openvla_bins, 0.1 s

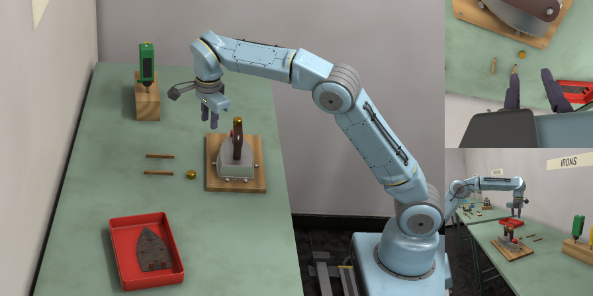R -43 -81 1869, -6 82 57, 55 50 -67, 33. Base. Camera 1165, 6 -83 -56

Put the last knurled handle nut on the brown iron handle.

121 136 128 131 93 105 117 128 128 128
